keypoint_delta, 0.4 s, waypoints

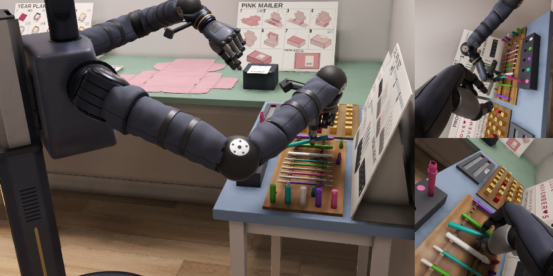R 254 558 1264, -9 100 1, 15 0 99, 0, tips 15 37 124, 16 57 125, 7 45 64, -10 41 57, -22 41 51. L 61 389 1411, 48 87 -1, -41 23 88, 9, tips 15 -30 124, 15 -63 125, 6 -44 74, -10 -40 66, -21 -39 60. Base. Camera 615, -2 39 92, 100 5 0

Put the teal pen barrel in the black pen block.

R444476501563497491558497500t502512495i502489496m500500500r500501499l500500500 L500500500t500500500i500499500m500500500r500500499l501500499 B500500500
